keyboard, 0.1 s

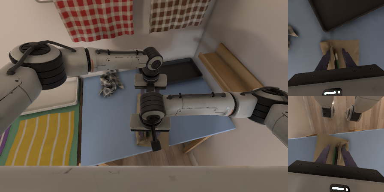R 21 545 168, 0 100 2, -100 0 2, 50. L 27 546 343, 0 100 -2, 100 0 -3, 50. Base. Head 0 56. Camera 573, 0 83 56, 100 0 0

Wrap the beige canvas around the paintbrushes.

R> d3 f1 L> d4 w1
